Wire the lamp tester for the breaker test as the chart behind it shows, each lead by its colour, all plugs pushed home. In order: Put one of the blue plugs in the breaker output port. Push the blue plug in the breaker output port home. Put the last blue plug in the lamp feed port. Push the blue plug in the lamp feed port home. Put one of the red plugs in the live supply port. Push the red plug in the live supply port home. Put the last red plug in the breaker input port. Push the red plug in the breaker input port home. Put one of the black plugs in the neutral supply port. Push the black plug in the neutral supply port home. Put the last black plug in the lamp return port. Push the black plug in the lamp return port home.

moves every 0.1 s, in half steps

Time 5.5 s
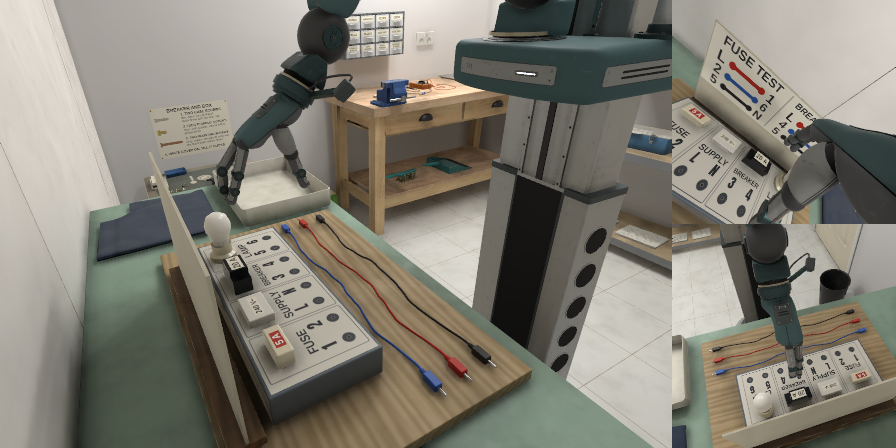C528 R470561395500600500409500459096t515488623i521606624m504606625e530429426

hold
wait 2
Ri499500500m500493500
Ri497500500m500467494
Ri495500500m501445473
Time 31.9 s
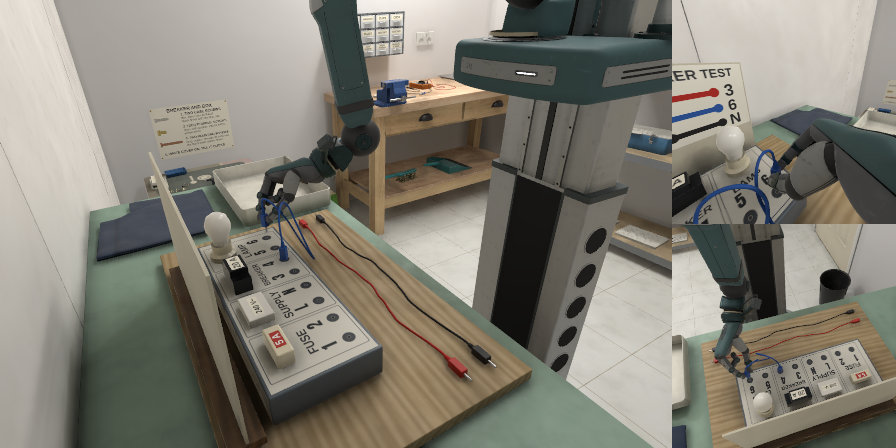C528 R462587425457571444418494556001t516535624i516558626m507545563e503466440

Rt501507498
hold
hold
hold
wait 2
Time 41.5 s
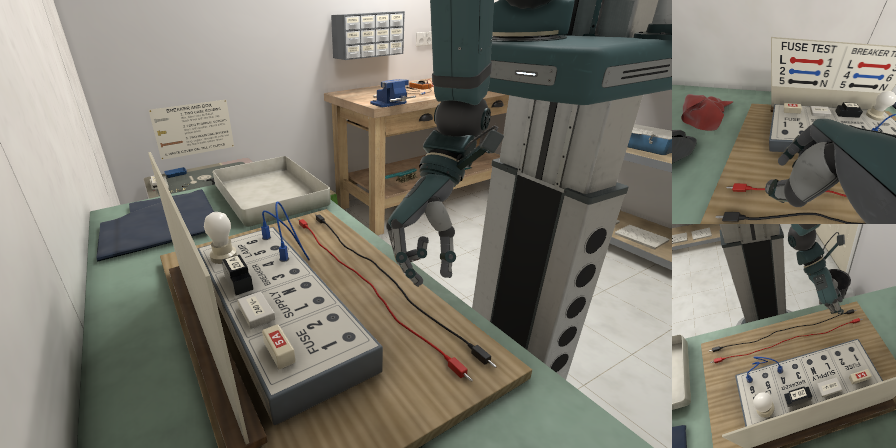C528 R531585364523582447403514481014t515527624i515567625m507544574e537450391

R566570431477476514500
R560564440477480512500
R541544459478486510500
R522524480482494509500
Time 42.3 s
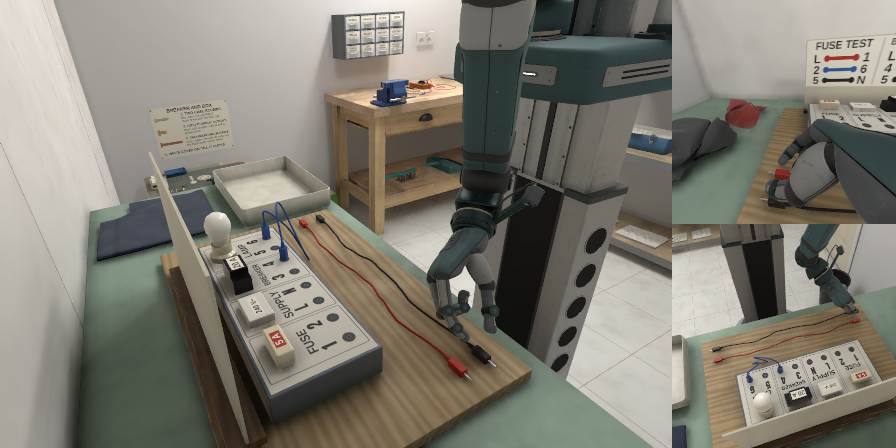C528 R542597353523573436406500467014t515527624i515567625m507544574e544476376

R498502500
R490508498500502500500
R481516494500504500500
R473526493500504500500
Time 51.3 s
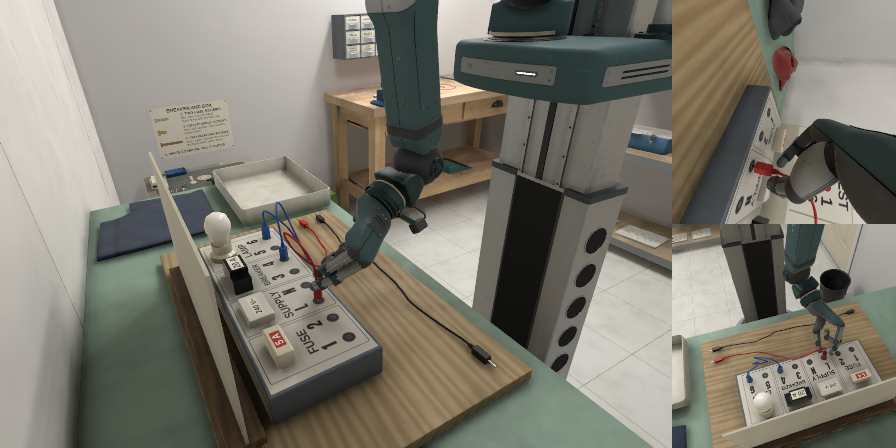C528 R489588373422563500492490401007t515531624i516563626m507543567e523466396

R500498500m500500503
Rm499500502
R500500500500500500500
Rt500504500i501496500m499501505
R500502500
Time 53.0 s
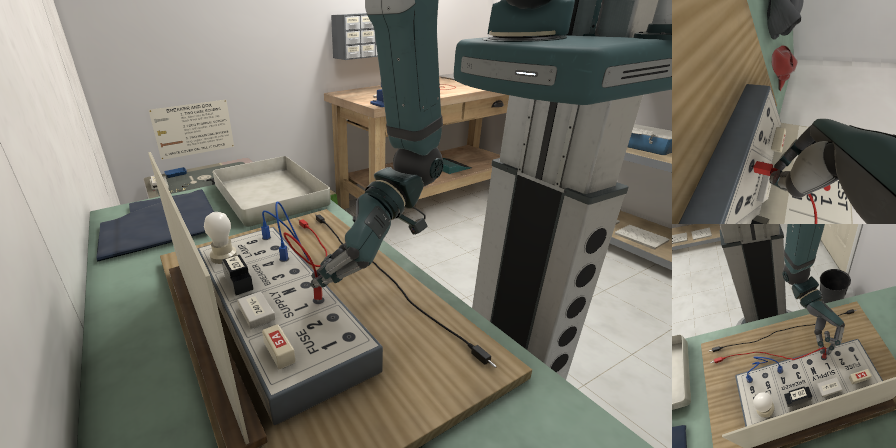C528 R489588373422563500492490401000t515539624i517555625m506544570e523467396

R502510502m500500497
R502516502i502487495m500500497
R502520502t502512496m500500497
R502520502m500500497
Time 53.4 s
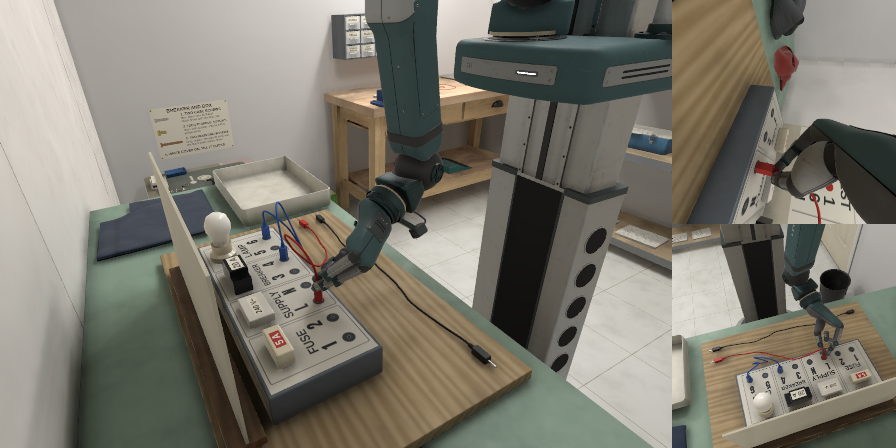C528 R490590373422562500492489401000t513539623i516555626m506544566e522469395

R501518504
R503520505m500500497
R504522503
hold
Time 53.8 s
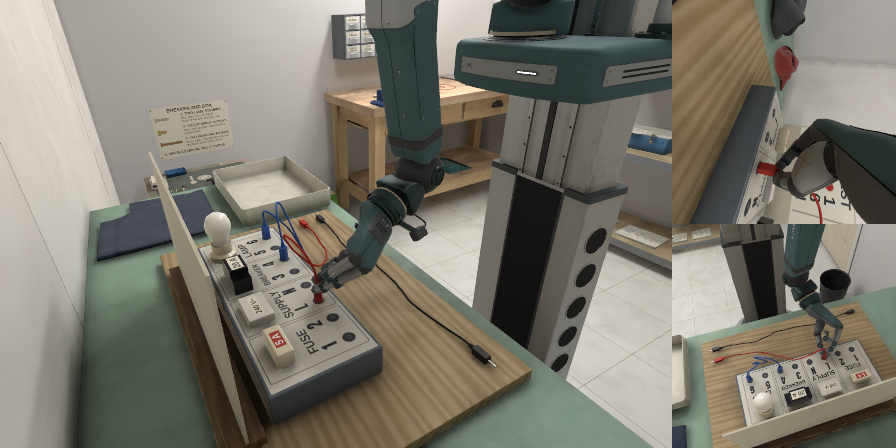C528 R490591373421562499492488401000t511540623i516556626m506544563e522471395

hold
Rm500501499
R502514502t505508497i502488495m500501501
R502508502t505500500i501496498m500498503
R502502502t504491501i499506499m500499506
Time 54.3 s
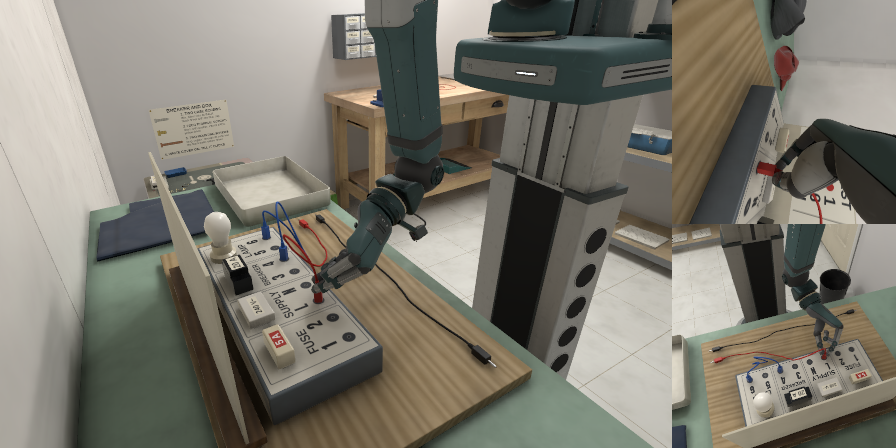C528 R490591373422562499492489401000t512539623i516557625m506544565e522471395

R502498502t503489501i499508500m500499509
R504492501t502489501i499508500
R506486501t501495500m500500505
R514478501500498500500i500502500
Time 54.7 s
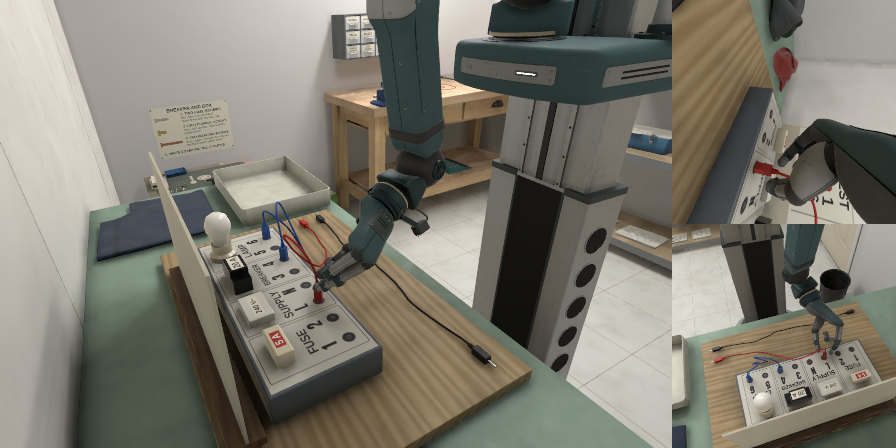C528 R491589374422563499492490401011t515528624i515565625m506543574e523468395

R520468500500496500500
R531452500500494500500i500499500
R538442501500494500500
R538442501500494500500
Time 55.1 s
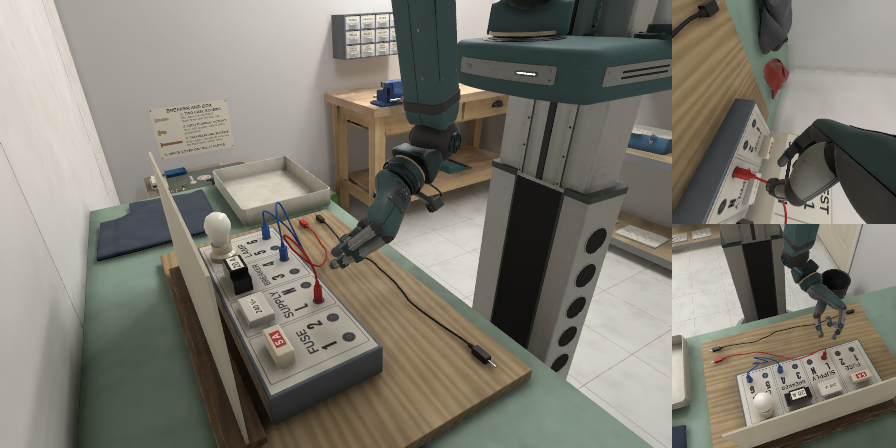C528 R498578374422563496497490401010t515528624i515565625m506543574e527459395

R532450502500494500500
R518470501
hold
R500500500
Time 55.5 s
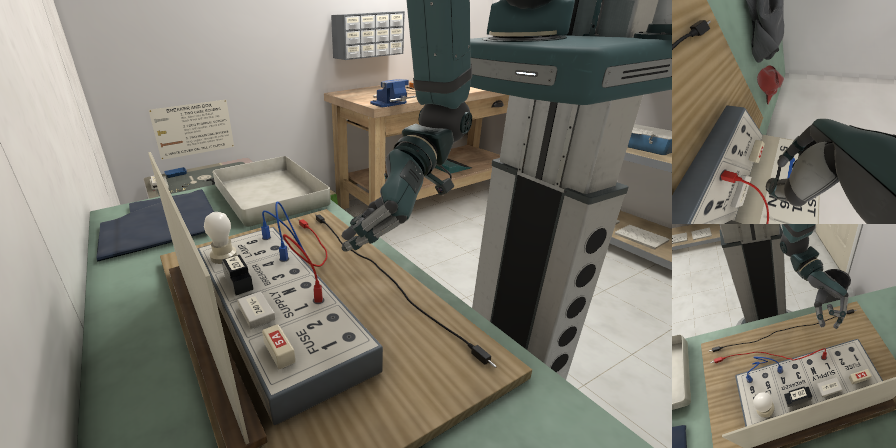C528 R501572374422563495499490401010t515528624i515565625m506543574e531452396

hold
R500500502502500500500t500498500i500503500
R495496515507504495500
R489492535511508488500
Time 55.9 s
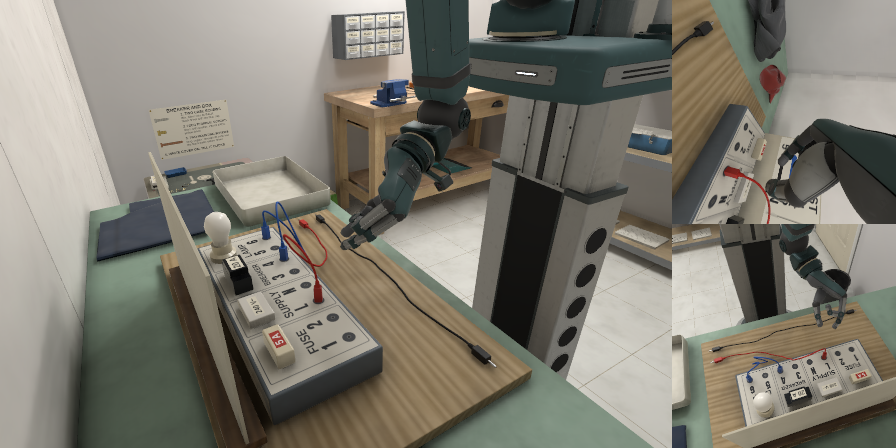C528 R501572376424565498497493400013t515527624i515567625m506543574e531450397

R480488561515516485500
R471490584518520481500
R468492594518524479500
R467496596516526479500
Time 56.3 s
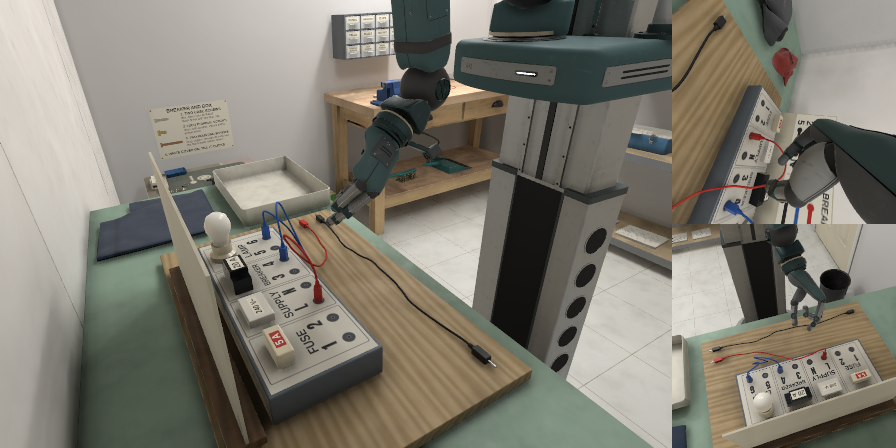C528 R496570394435574518481507402014t515526624i515567625m506543574e529440409

R467498597514526480500
R466498599513526484500
R465502605508528489500
R465510609503530496500
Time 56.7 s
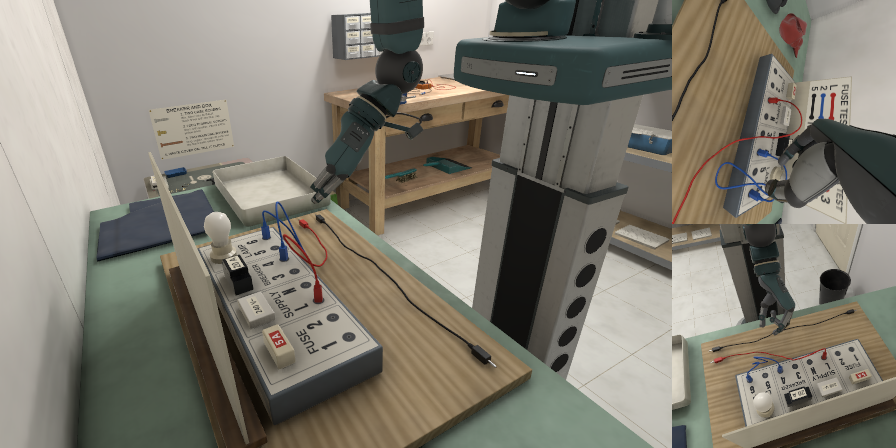C528 R489571416448578535463517409014t515526624i515567625m506543574e525434423

R466526610498530508500
R467542606497530516500
R470560600498528522500
R474572593497524524500
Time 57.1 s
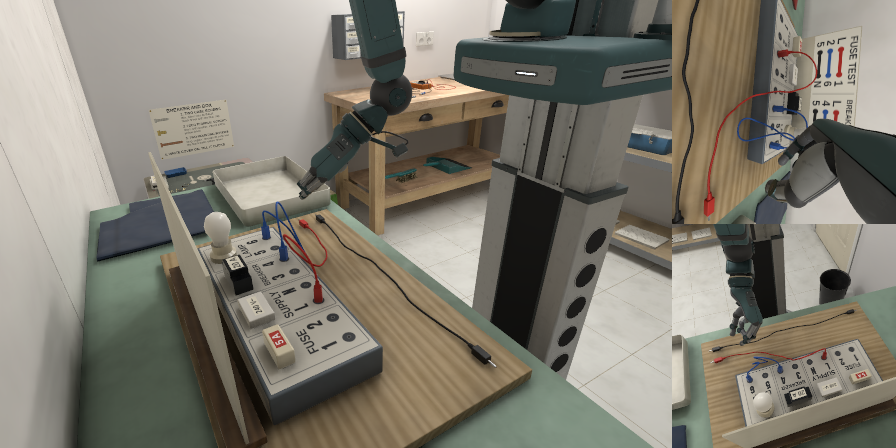C528 R483581438448573544443509418014t515526624i515567625m506543574e512447436

R477576585499522524500
R479574575500520522500
R484562560501516516500
R490546543500512508500
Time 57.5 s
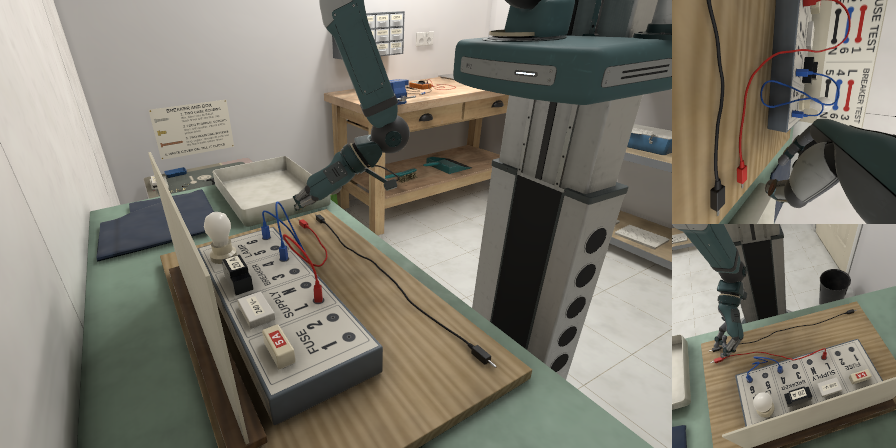C528 R479595453446566551432501427014t515526624i515567625m506543574e501470447

R495524524501506504500
hold
hold
hold
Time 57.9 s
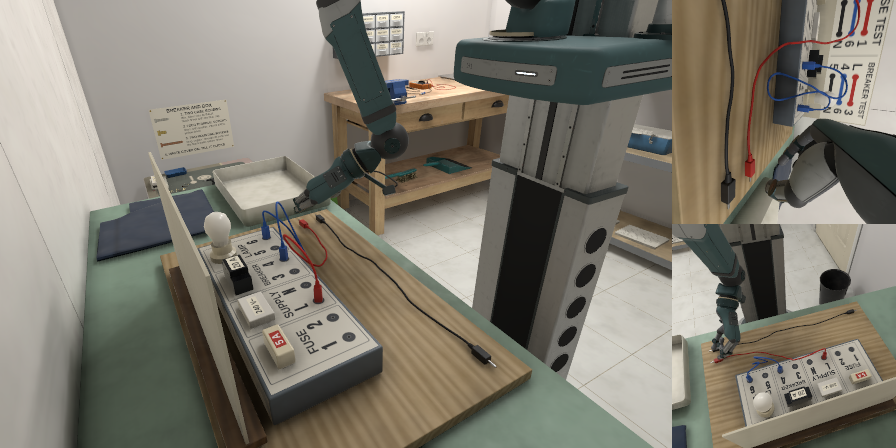C528 R478597454446565552431500428014t515526624i515567625m506543574e500474449

R498516500
R498534502
R498542502
R498542500
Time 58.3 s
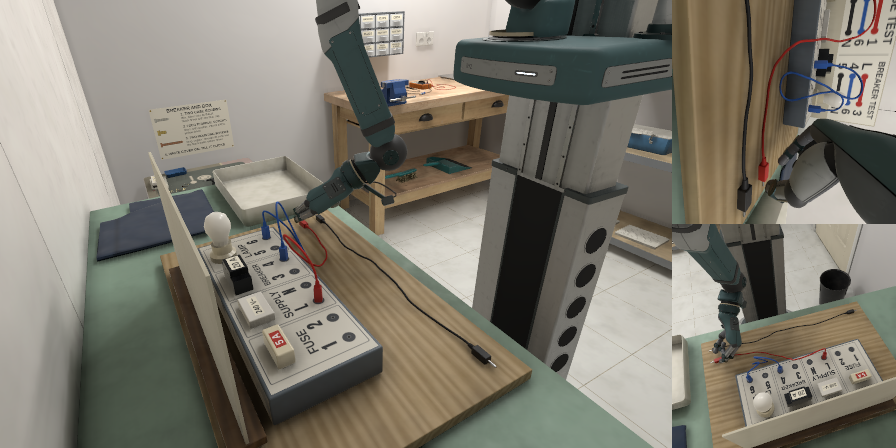C528 R478604455446565553430500428014t515526624i515567625m506543574e499481449

R500534498
R500522498
R500510500
hold
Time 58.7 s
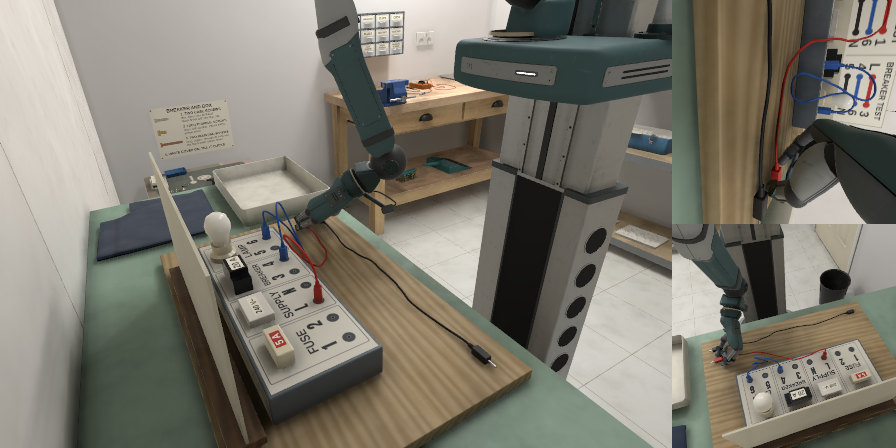C528 R478608455445565553431500428014t515527624i515567625m506543574e499486449

hold
Rt500504500i500496500
hold
Ri500496500
Rt500503500i500495500
Rt500503501i500495500
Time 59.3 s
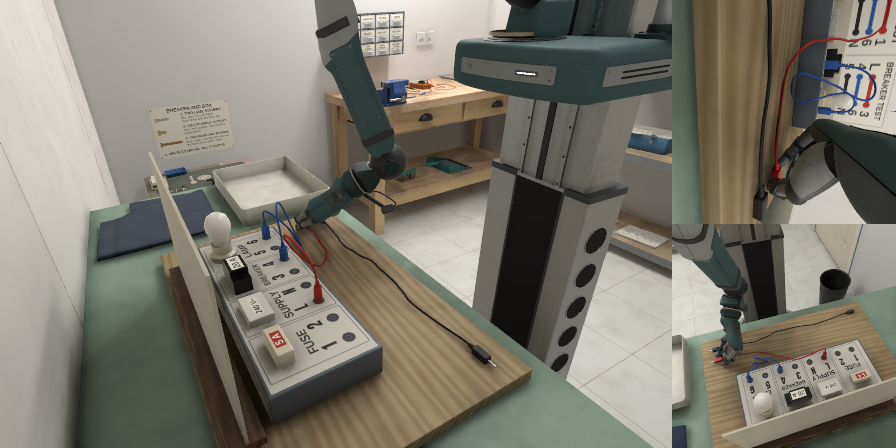C528 R478608455446565553431500428009t515530624i515565626m506543574e499486449

Ri501494500
Rt500504500i501493499
Rt501506500i501492500
Rt500506500i501492500
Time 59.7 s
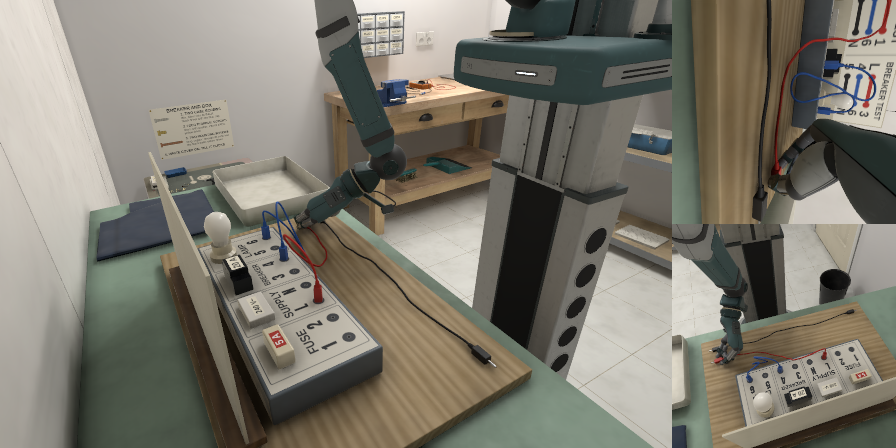C528 R478608454445565553431500428002t515534625i515560626m506543574e499486449

Rt500503500i501492499
Rt501506498i502491497
Rt502512495i503486494m500500497
Rt502517493i503482492
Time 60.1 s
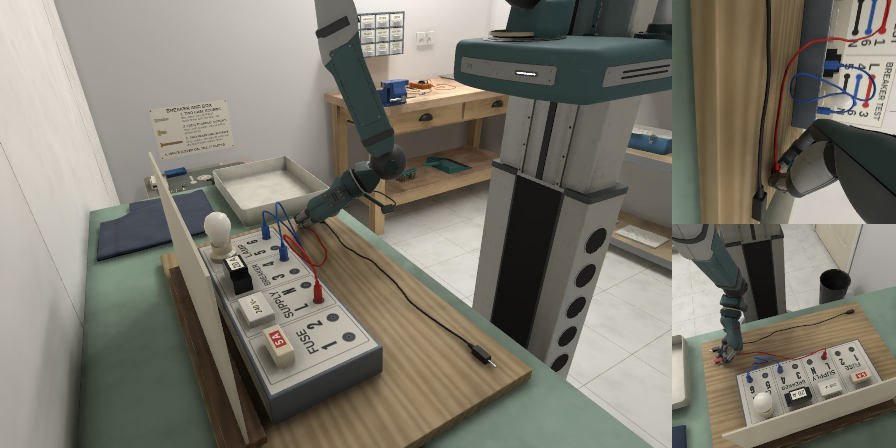C528 R477608454445565552431500428000t515536625i516559626m506543573e499486449

Rm500500497
Ri503482493m500500497
Rm500500497
Rm500500497
hold
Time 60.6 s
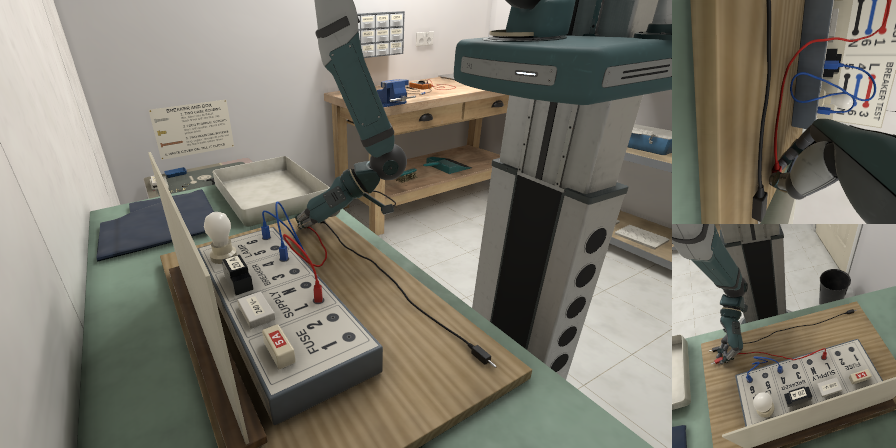C528 R478608454445565553431500428000t515537624i516558626m506544568e499486449

Rm500500497
R502492500498502502500
R502474500495504503500
R500448502490506508500t502513496i503485495m500500497
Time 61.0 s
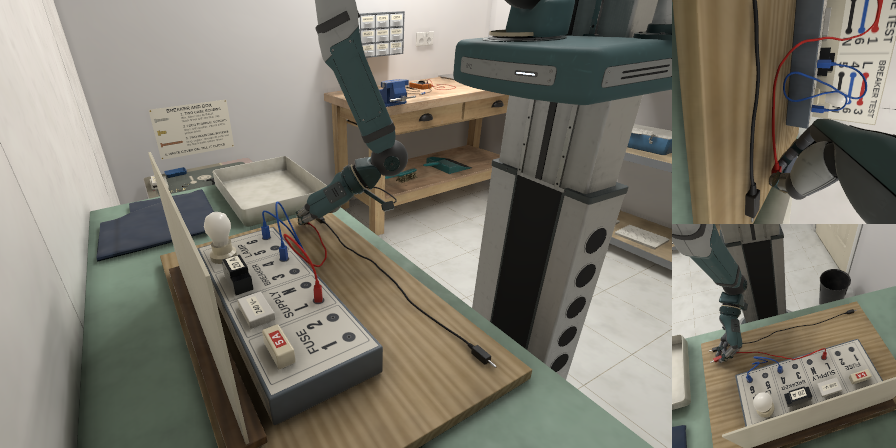C528 R478604454445566552429497429000t515536624i516557626m506544566e499484449

R500422502485510513500t502509498i502490497
R501406496479512516500t501508498m500501498
R502402488470512521500t502511497i501489496m500501499
R502410478463512523500t502513496i501488496
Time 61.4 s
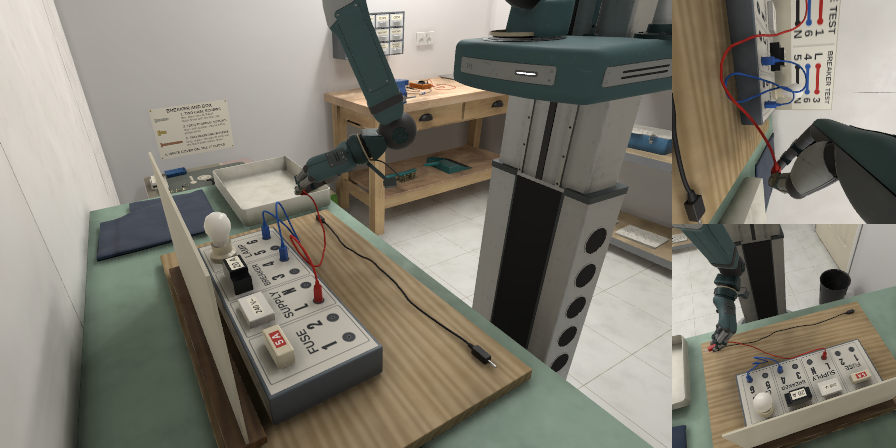C528 R478584452441567544425474439001t515535625i516557626m506545563e501470449

R500424467459510525500t502514495i502486495
R502440460457506522500t502516495i502485495
R501452455455502520500t503517494i503483494
R501460451452500517500
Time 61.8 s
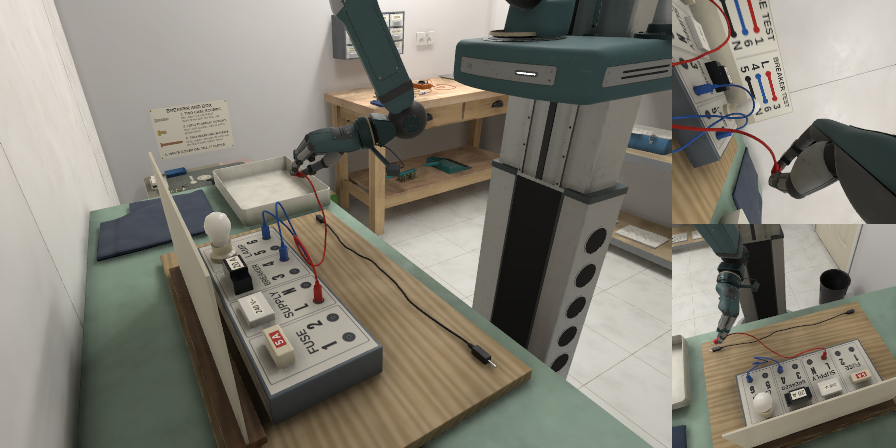C528 R478571443432569524429445456000t515536624i516557626m507545563e502465445

R502468447451498511500
R500474445452498507500
R500476445451496503500
R499480445452496497500
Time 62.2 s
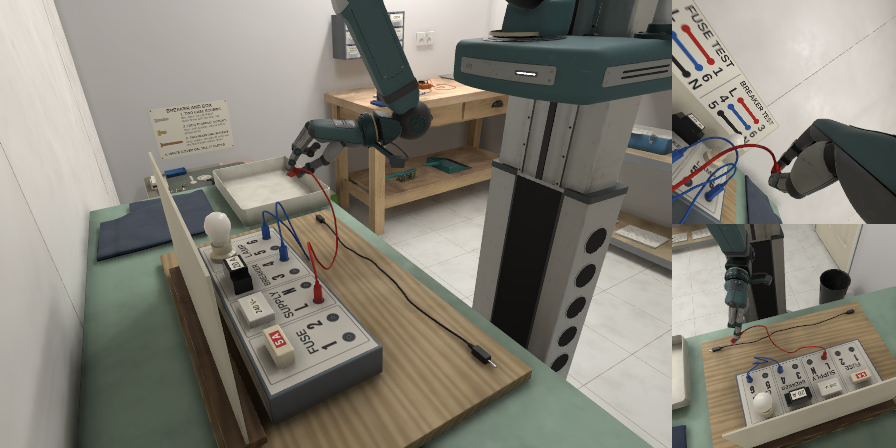C528 R478566430429571496431431478000t515536624i516557626m507545563e503465438

R499484443453496491500
R499486443454494487500
R499490441455496481500
R497494442456496477500
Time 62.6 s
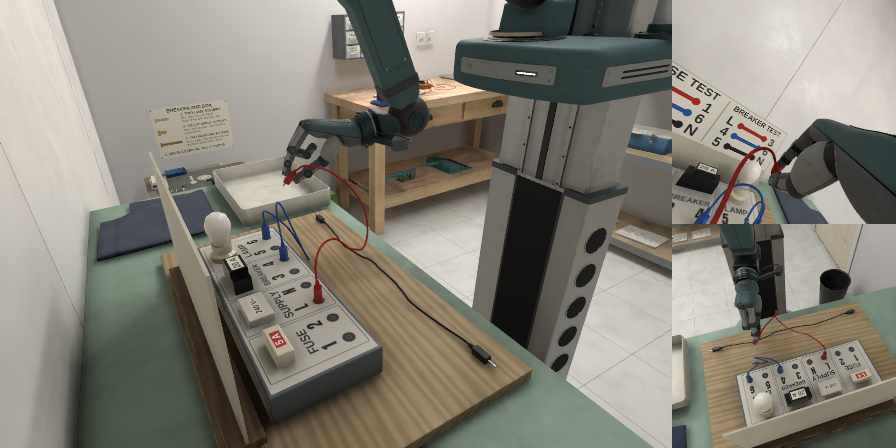C528 R478563417439573469424435499000t515536624i516557626m507545563e506460431

R497498442459498472500t502514495i502486494
R497500442463498468500t502509497i501490496
R497502442466500465500i501491497
R498508447469502461500t503512497i502490497
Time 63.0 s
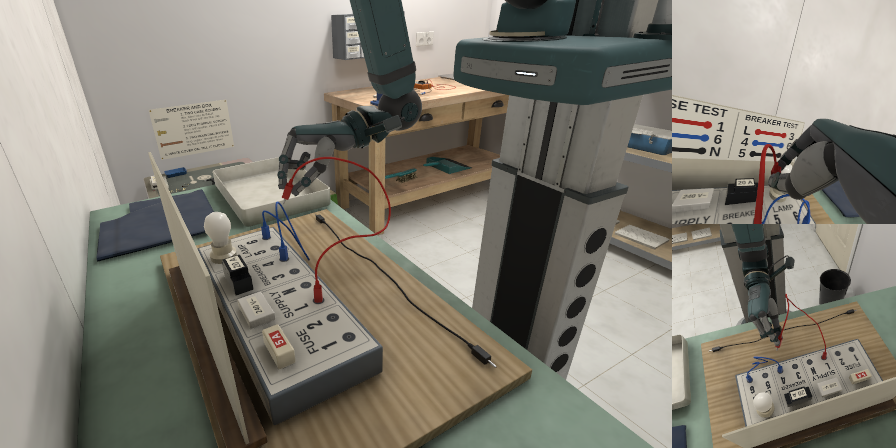C528 R478564403457574448410458515001t515535624i516557626m507545563e512452425

R497514453473506458500t503513496i502488496
R497534463477508459500t502515495i502486495
R497564475481512460500t502516494i502485494
R496580487488512469500t503517494i503483494
